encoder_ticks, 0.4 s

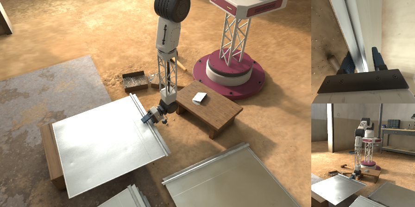R joints -20 77 37 66 13 -71 -88, 817 252 129, 94 12 -33, 33 1 94, 45. Camera 1109 1221 1321, -25 -65 -71, -91 41 -6
1817,2927,2466,2805,2199,1235,1046,45

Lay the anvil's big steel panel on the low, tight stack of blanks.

1817,2932,2467,2798,2198,1221,1048,5
